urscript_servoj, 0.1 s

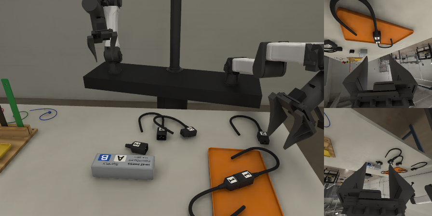R joints 13 -23 117 55 78 -18, 301 -223 215, 44 31 -84, -57 82 1, 62. L joints -24 74 2 90 42 -71, 590 428 135, 45 -61 -65, 80 60 -1, 58. Camera 1193 266 539, -84 -23 -49, -26 97 -1
servoj([0.2256, -0.4092, 2.0459, 0.9674, 1.3630, -0.3202]) # right
rq_move(44) # right
servoj([-0.4182, 1.2926, 0.0319, 1.5716, 0.7337, -1.2374]) # left
rq_move(57) # left

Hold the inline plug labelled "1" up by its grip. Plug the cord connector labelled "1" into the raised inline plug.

halt
